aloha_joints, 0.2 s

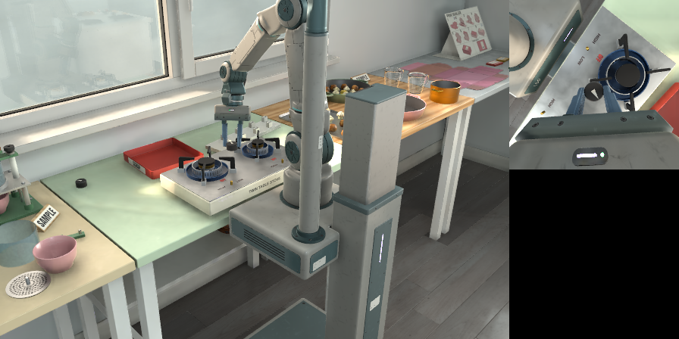R joints 11 3 10 133 16 57 38, 343 46 153, -20 24 -95, 76 65 1, 34. Torso joints 481. Base. Camera -801 1013 795, 66 -61 -44, -69 -73 -1
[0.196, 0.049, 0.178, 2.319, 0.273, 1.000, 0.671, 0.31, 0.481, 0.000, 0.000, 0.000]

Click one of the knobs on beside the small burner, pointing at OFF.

[0.275, 0.016, 0.107, 2.368, 0.200, 1.031, 0.445, 0.21, 0.481, 0.000, 0.000, 0.000]
